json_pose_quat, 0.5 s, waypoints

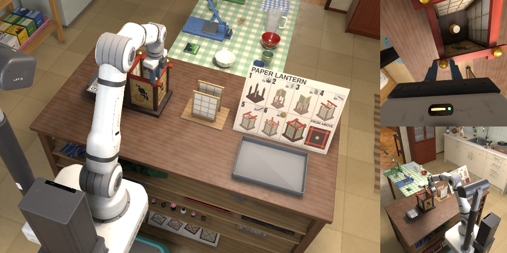R 594 27 223, 0 0 -100, 99 -17 0, 31. Base. Camera -476 -407 1282, 63 16 -76, 31 -95 6
{"arm": {"position": [0.594, 0.027, 0.223], "rotation": [0.001, 0.765, 0.644, 0.001], "gripper": 0.031}, "base": [0.000, 0.000, 0.000]}

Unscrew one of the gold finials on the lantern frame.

{"arm": {"rotation": [0.001, 0.594, 0.804, 0.001], "gripper": 0.000}, "base": [0.001, 0.000, 0.000]}
